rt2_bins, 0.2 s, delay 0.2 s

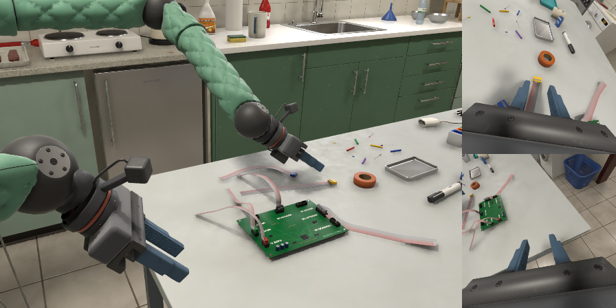R 762 -274 168, 66 24 -71, 34 -94 0, 41. L 996 254 60, 78 17 -60, 35 -91 21, 36. Camera 882 -697 536, -10 90 -43, 99 11 1

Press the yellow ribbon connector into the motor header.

0 128 128 128 128 128 128 161 142 131 116 128 128 128 180
